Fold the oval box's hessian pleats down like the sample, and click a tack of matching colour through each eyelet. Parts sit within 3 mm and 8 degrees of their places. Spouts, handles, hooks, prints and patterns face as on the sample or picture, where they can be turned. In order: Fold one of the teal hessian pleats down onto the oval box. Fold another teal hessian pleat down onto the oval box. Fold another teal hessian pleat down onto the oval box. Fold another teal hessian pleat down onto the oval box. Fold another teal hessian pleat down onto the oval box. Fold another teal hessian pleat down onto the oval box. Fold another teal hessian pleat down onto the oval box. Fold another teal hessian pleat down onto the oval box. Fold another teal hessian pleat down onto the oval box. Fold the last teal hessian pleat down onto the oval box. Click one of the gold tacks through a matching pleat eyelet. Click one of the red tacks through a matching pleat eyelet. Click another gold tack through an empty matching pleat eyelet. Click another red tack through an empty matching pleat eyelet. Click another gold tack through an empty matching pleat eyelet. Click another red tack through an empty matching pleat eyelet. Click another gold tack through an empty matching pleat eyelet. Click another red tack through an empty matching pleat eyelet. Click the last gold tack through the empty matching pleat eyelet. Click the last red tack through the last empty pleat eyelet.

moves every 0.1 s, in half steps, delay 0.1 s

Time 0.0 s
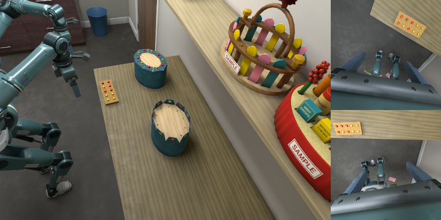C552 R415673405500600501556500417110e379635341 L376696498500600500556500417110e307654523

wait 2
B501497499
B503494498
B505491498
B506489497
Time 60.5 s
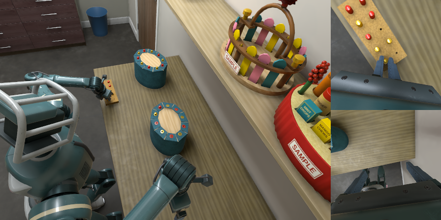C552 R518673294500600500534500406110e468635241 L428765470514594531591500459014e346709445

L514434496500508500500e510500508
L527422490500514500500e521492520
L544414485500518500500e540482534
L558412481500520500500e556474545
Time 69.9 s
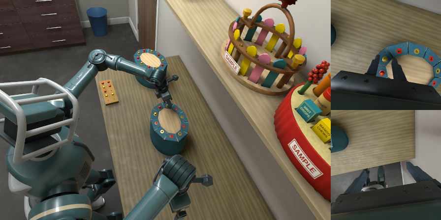C552 R518673294500600500534500406110e468635241 L522725435532594512534500406034e433674452

L500528500
L500526500e500500500
L500516500e500498500
L500506500
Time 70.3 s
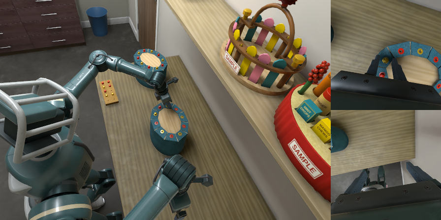C552 R518673294500600500534500406110e468635241 L522729435532594511534500406034e433675452

hold
hold
L500500500500500500466
hold
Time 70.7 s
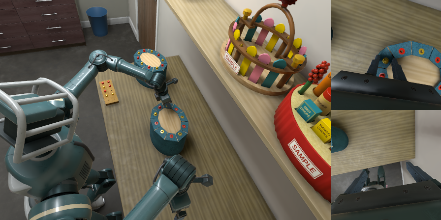C552 R518673294500600500534500406110e468635241 L522730435532594512534500406034e433675452

hold
hold
hold
hold
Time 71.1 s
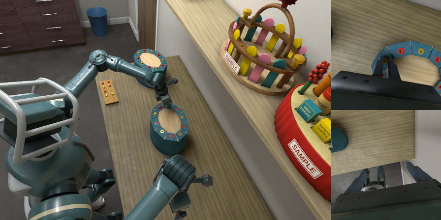C552 R518673294500600500534500406110e468635241 L522730435532594511534500406014e433675452

hold
L500494500
L500490500
hold
L500492500
hold
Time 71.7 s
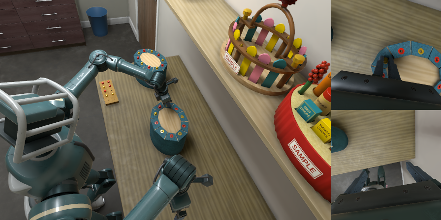C552 R518673294500600500534500406110e468635241 L522729435532594512534500406014e433675452

hold
hold
L500502500
L500508500500500500513
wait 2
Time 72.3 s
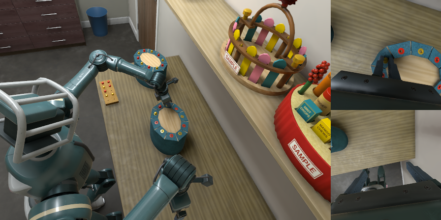C552 R518673294500600500534500406110e468635241 L522730435532594512534500406019e433675452

hold
L498498501500498500500
L498474501500492500500
L491450505500486500500
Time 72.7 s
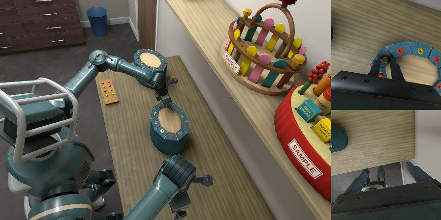C552 R518673294500600500534500406110e468635241 L522730435532594512535500406027e433675452

L463448520500484500500
L430464538500484500500
L410482548500484500500
L404496550500484500500
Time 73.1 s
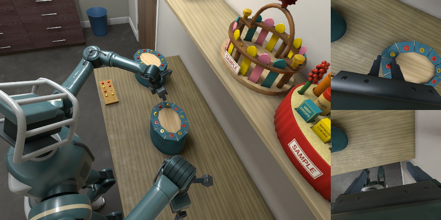C552 R518673294500600500534500406110e468635241 L511720441531594516546500411027e426672455

L404502550498484501500
L402504551499484503500
L403506552501484502500
L404506550500484500500
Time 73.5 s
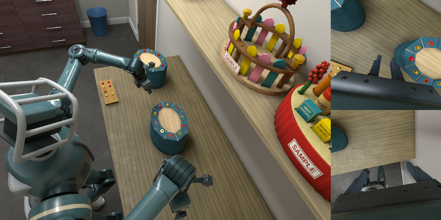C552 R518673294500600501534500406110e468635241 L491720452529594519556500417027e406676462

L404510550500484500500
L404512550501482502500
L406518550499482503500
L406520550498484501500
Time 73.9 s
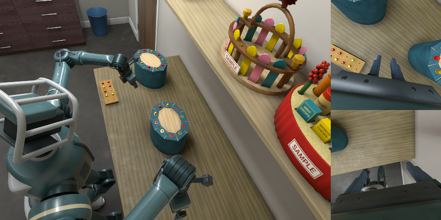C552 R518673294500600501534500406110e468635241 L470723462526594523566500425027e385685464

L405524549500484500500
L407530548501484502500
L409536546501484502500e428560467
L413542546501484502500
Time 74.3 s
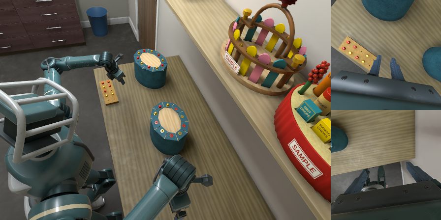C552 R518673294500600501534500406110e468635241 L450729473523594526575500433027e367696459

L417550544500484500500
L417560541500482500500
L424568537501482502500e446542454
L434574534501484502500e455534457
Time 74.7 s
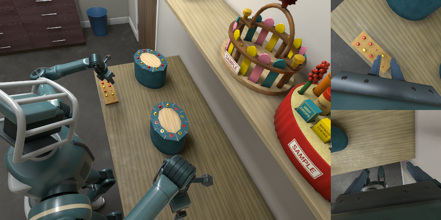C552 R518673294500600500534500406110e468635241 L432740482520594528582500443027e352708450

L448572527500484500500e467522466
L462566519500484500500e477514474
L477554512500484500500e489508486
L484540508500484500500e493502493
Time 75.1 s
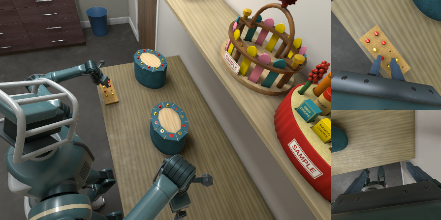C552 R518673294500600500534500406110e468635241 L422755488516594530588500453027e345714442

L490522504e498502497
hold
hold
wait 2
L502520499
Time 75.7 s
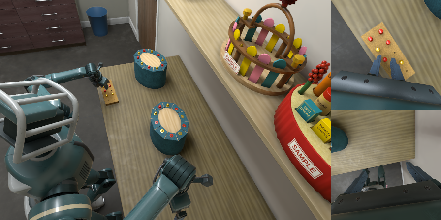C552 R518673294500600500534500406110e468635241 L420759488514594531591500459027e344714441

L502538499
L500536500
L500522500e502506499
L500510500
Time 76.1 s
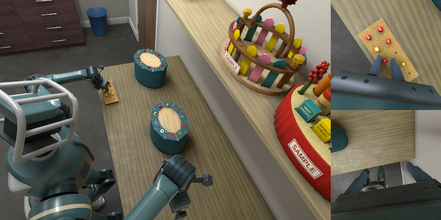C552 R518673294500600500534500406110e468635241 L420765488514594531591500458027e344714441

L500504500
hold
L500500500501498502474
hold
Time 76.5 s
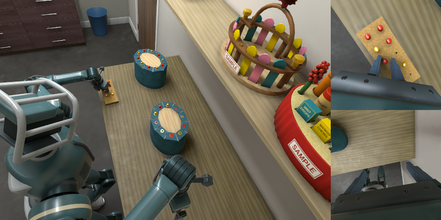C552 R518673294500600500534500406110e468635241 L421766488514594531591500458027e344715441

L500500500500500500500
hold
hold
hold
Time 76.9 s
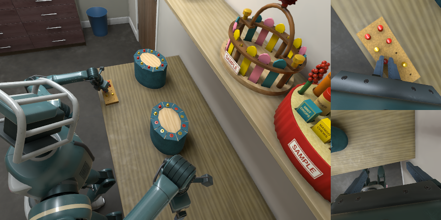C552 R518673294500600500534500406110e468635241 L421766488514594531591500459014e344715441

L500488500
L500466500
L510442496500504500500e507496507
L522426489500510500500e514494515
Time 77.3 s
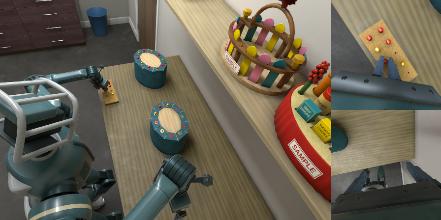C552 R518673294500600500534500406110e468635241 L420761488514594531591500459014e344714441

L538418481500514500500e522490524
L553414475500516500500e536478536
L566418469500518500500e549468545
L575426461498518501500e556460550
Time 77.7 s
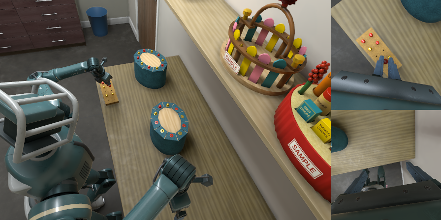C552 R518673294500600500534500406110e468635241 L429744484517594530586500449014e349712446

L582436457500516500500
L588446456500516500500
L591454454499516498500
L593460453499516498500
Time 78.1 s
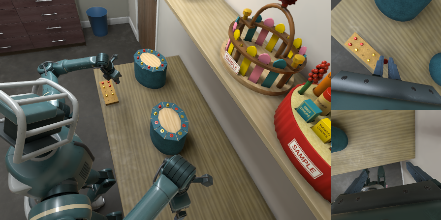C552 R518673294500600500534500406110e468635241 L447730474520594527579501439014e362701457

L595468451499516498500
L598474449500516500500
L599478451500516500500e590436513
L599482451499518498500
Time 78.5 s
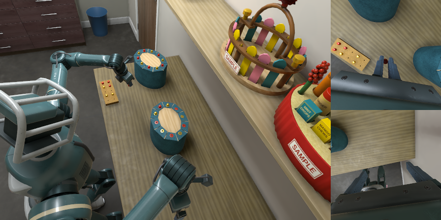C552 R518673294500600500534500406110e468635241 L468724463523594525571501430014e380688463

L598484449499518498500
L600490448499516498500
L600492448502516499500
L600494448502516499500
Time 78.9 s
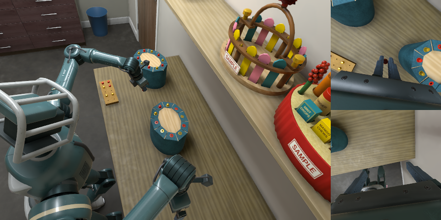C552 R518673294500600500534500406110e468635241 L489721452526594521562500422014e400677463

L600496448499516498500e593470471
L600498448499518498500
L598500449502518499500
L598500449502516499500
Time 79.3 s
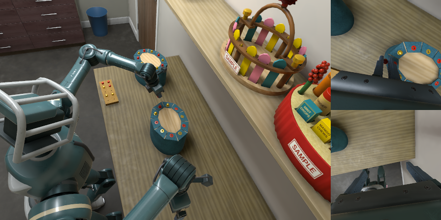C552 R518673294500600500534500406110e468635241 L511720441529594518552500414014e421670457

L593502452499516498500
L580504458499516498500
L561510470501516497500
L540518480502516499500
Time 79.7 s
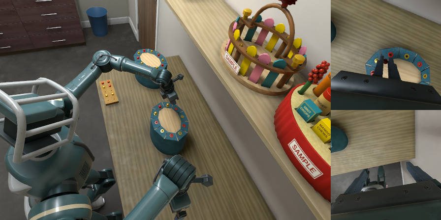C552 R518673294500600500534500406110e468635241 L529721431531594514541500409014e439671447

L520518490500514500500
L507510496
hold
hold
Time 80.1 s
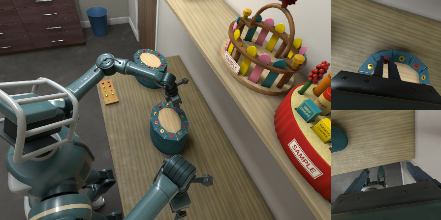C552 R518673294500600500534500406110e468635241 L533724429532594511534500406014e444673444

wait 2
L500504504
L501506506
L501510506
L501510502
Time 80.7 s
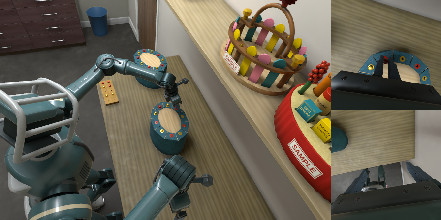C552 R518673294500600500534500406110e468635241 L534724430532594511534500406014e444673444

L500514500
L499518498
L500522500
L500522500
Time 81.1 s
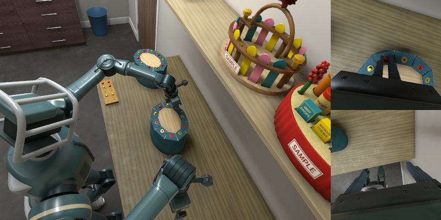C552 R518673294500600500534500406110e468635241 L533728430532594511534500406014e444674445

L500514500
hold
hold
L500504500
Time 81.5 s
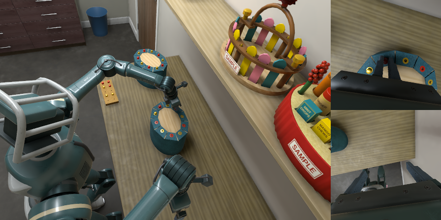C552 R518673294500600500534500406110e468635241 L534730430532594512534500406014e444676445

L500506500500500500510
hold
hold
hold
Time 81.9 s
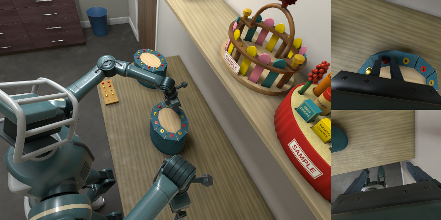C552 R518673294500600500534500406110e468635241 L534731430532594512534500406024e444676445

L500500500
L500506500
L500504500500500500504
L505474504
L509444506500500500494
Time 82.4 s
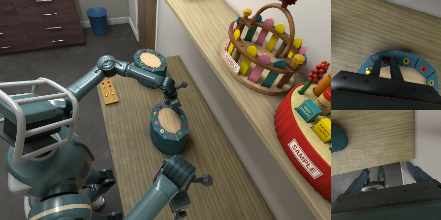C552 R518673294500600500534500406110e468635241 L533731430532594512534500406026e444676445

L505448504
hold
hold
L500502500500500500480
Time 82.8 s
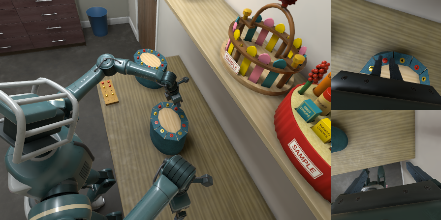C552 R518673294500600500534500406110e468635241 L534723431532594512534500406020e444673444

hold
hold
hold
hold
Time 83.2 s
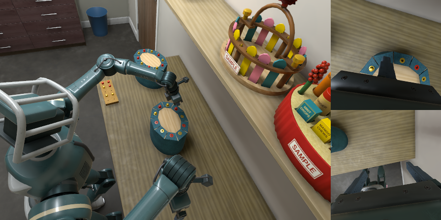C552 R518673294500600500534500406110e468635241 L534723431532594512534500406000e444673444

hold
L501514497e501496497
L501526497e502502499
L499522498
